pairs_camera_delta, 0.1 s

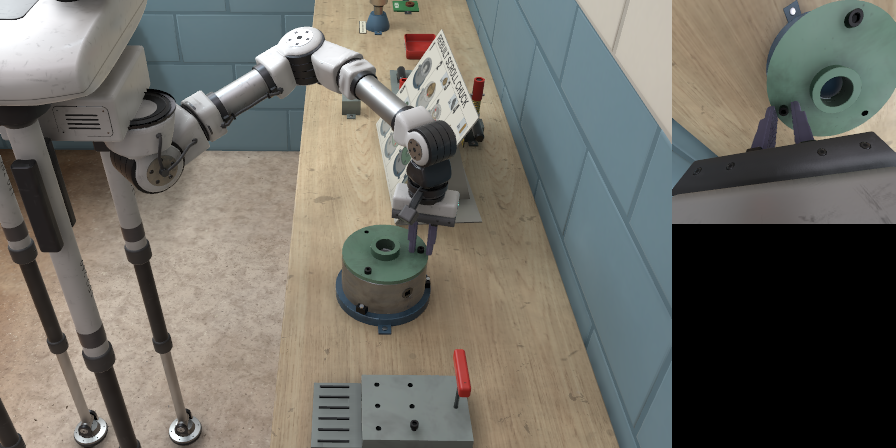R 157 41 1284, 0 77 63, -97 -15 19, 21. Base. Camera 957, 0 -78 -63

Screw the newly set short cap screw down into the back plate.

position x=+0 y=-1 z=-1 rotation rx=+0.0 ry=-18.3 rz=-15.5 grip=-21
